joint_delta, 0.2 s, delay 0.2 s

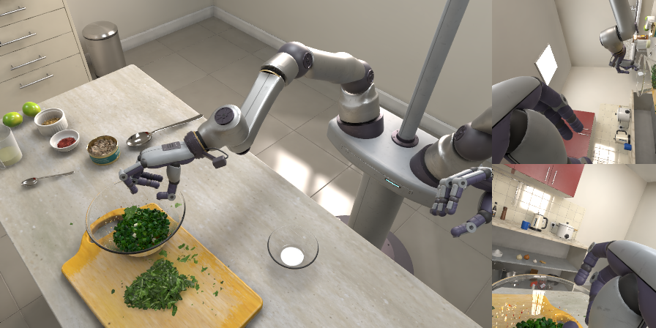R joints -12 56 60 -105 34 117, 846 -165 145, 58 3 -81, 72 -50 49, 21, tips 17 22 116, 26 82 114, 6 36 98, -11 30 88. L joints 28 -2 130 -77 -62 -15, 499 328 263, 93 -7 -36, -15 82 -55, 32, tips 16 -27 137, 25 -76 138, 6 -75 138, -14 -77 133. Camera 1040 409 831, -45 -53 -72, -76 65 0

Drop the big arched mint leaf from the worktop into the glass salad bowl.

R485331759403542632499t500500500i500500500m500500500r500500500 L500500500500501500499t500500500i500500500m500500499r500499500
